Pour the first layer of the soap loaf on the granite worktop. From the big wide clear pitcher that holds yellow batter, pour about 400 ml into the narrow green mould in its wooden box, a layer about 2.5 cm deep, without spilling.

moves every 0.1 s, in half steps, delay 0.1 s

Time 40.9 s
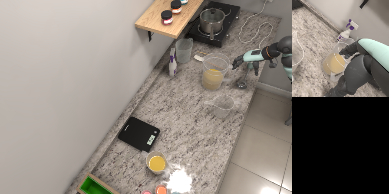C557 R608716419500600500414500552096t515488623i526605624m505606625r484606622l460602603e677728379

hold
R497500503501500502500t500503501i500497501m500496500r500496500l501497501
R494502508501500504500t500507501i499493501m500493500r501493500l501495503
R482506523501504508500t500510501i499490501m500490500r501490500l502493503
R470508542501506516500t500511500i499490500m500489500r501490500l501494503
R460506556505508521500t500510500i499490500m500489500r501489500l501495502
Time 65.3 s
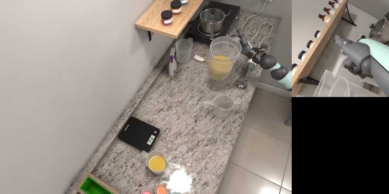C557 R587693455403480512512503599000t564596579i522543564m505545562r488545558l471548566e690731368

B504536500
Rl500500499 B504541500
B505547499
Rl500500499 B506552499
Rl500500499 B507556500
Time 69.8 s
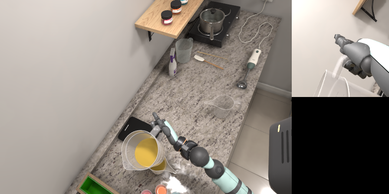C557 R475688329400497498499485599000t564596579i522543564m505545562r488545558l470551560e584729251

R431500490509484489500i500502496
R431502490509484489500
R430506488508484487500
R428508489508484487500
R428510489508484487500
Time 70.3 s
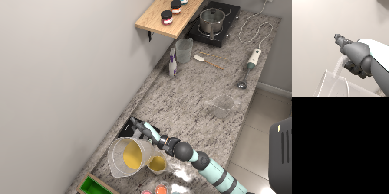C557 R456690325402509483481475595000t564596579i522543564m505545562r488545558l470551560e574724260

R430512488511484488500
R434514487511484488500
R433518485510484486500
R433520485510484486500
R436522486511486483500
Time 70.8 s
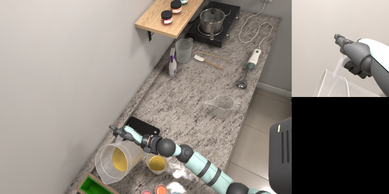C557 R437696320407521470464468588000t564596579i522543564m505545562r488545558l470551560e562717268

R440524485511486483500i500502496l500500499
R445526483512486485500
R450528483514486485500
R459528485515488482500
R467528484515490482500
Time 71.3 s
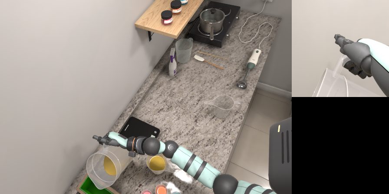C557 R423704316414535462450463578000t564596579i522543564m505545562r488545558l470551560e550708275

R480528484515492482500
R489522487514494485500
R494512494511498488500l500500499
R497508497507498491500r500501498
R497504497506498494500
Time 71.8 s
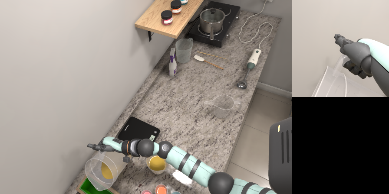C557 R418713312422549462441460570000t564596579i522543563m505545561r488545558l470551560e546704276

R498500501506500492500
Ri500501496l500500499
R499494503504500494500r500501497
Rm500501497
hold
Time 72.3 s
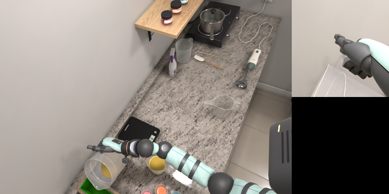C557 R418714311424553463439460568000t564596579i522543563m505545561r488544557l470550559e545703276

R500494500503500497500l500500499
Rm500501497
R498496501504500494500
R496498501506500494500
R496500499508500493500
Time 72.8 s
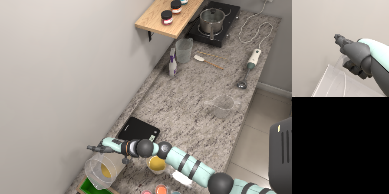C557 R418714311424554464439459568000t565596579i522543563m505545561r488544557l470550559e545703275

R496504495507500491500l500500499
R495504493507500491500
R495504491509500490500
R495504491510498492500
R493504492510498492500m500501497
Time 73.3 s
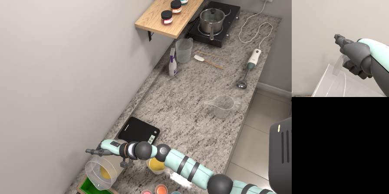C557 R417717309427560467437458565000t565596579i522543563m505545561r488544557l470550558e544704274

R494502494510500492500l500500499
R494500494508500493500
R496498495507500491500
R495492498508500493500m500501497
R495488498508500493500l500500499
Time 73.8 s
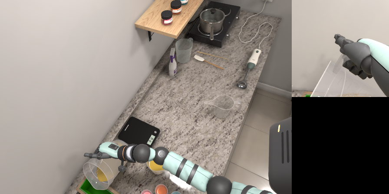C557 R416718307430565470434457562000t565596579i522544562m505545560r488544557l470550558e543704272

R496488495508500493500m500501497
R496488495509500495500r500501497
R496490495508500493500l500500499
R496490495508500493500
R494486496509500495500i500501497m500501497
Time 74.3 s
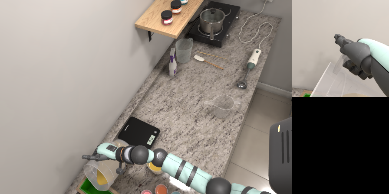C557 R415717306432568474433456560000t565596579i522544562m505544560r488543556l471549558e543704271

R494488496508500493500l500500499
R497490497508500493500
R496488495508500493500
R494488496510500492500m500501497r500502497l500500499
R494490496i500501497
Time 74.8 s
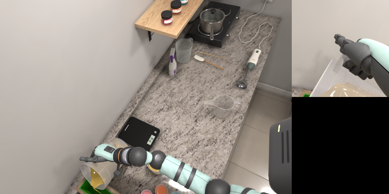C557 R414715304434572477432455558000t565596579i522544561m505544560r488543556l471549557e542703270

R497494497506500494500
R497492499l500500499
R498490501505500496500m500501497
R500494500505500496500
R500496500l500500499
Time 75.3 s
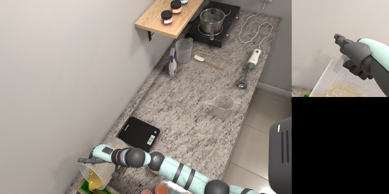C557 R413715304435573479431454556000t565596579i522544561m505544559r488543556l471548556e541703269

hold
R498492501505500496500m500502496
R500494500l500500499
Ri500501497
hold
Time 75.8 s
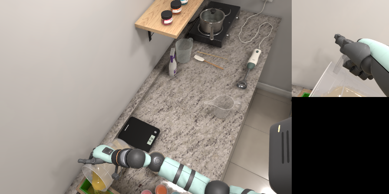C557 R413715303436574480431455556000t565596579i522544561m505543559r488542556l471547556e541703268

R497494499505500496500l500500499
hold
R497492499
hold
R500494500504500494500l500500499
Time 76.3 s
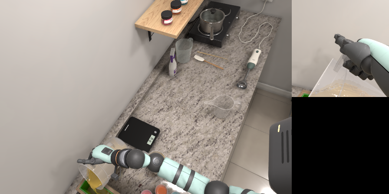C557 R413714303435574481431454556000t565596579i522544561m505544559r488542556l471547555e540703268

R500494500
hold
R497494499l500500499
hold
R498492501505500496500
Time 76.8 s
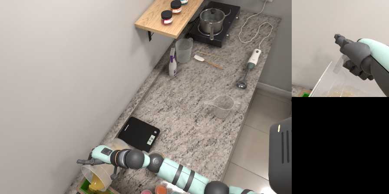C557 R413714303436575481430455555000t565596579i522544561m505543559r488542555l471547555e540703268

R498492501i500501497
Rl500500499
hold
hold
hold
